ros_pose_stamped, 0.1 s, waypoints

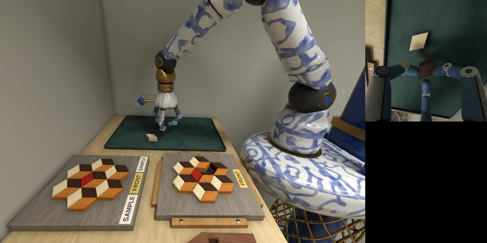R 499 -132 44, 0 0 -100, -19 -98 0, 26, tips 0 -23 132, 19 13 132, -15 9 130. Base. Camera 462 467 338, -5 -91 -41, -100 3 5
pose: {position: {x: 0.4986, y: -0.1318, z: 0.0438}, orientation: {x: 0.995, y: -0.095, z: -0.001, w: 0.002}}
gripper: {position: 0.0260}
thumb: {thumb_x: 0.0000, thumb_y: -0.0234, thumb_z: 0.1324}
index: {index_x: 0.0185, index_y: 0.0125, index_z: 0.1321}
middle: {middle_x: -0.0149, middle_y: 0.0086, middle_z: 0.1302}
base: {forward: 0.0000, left: 0.0000, turn_left: 0.000}

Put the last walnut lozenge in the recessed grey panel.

pose: {position: {x: 0.4804, y: -0.1025, z: 0.0537}, orientation: {x: 0.995, y: -0.095, z: -0.002, w: 0.002}}
gripper: {position: 0.0112}
thumb: {thumb_x: 0.0000, thumb_y: -0.0203, thumb_z: 0.1301}
index: {index_x: 0.0155, index_y: 0.0076, index_z: 0.1301}
middle: {middle_x: -0.0147, middle_y: 0.0089, middle_z: 0.1298}
base: {forward: 0.0004, left: 0.0007, turn_left: -0.001}
